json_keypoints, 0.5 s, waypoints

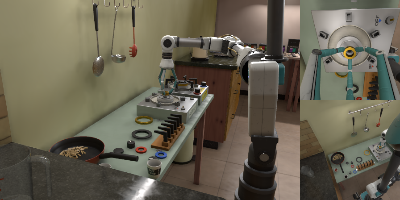R 520 -458 906, 0 0 -100, -81 59 0, 36, tips 0 -24 199, 20 12 199, -22 12 199. Camera 142 1017 1357, 29 -90 -31, -95 -31 1
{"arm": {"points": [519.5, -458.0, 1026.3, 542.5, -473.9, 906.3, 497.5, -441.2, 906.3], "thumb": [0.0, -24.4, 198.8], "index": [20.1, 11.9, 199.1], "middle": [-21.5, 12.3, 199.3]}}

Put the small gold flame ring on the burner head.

{"arm": {"points": [522.3, -457.9, 1020.4, 538.3, -469.2, 900.3, 505.4, -445.2, 900.6], "thumb": [0.0, -6.9, 194.4], "index": [-3.5, -1.2, 190.1], "middle": [3.4, -3.0, 189.4]}}
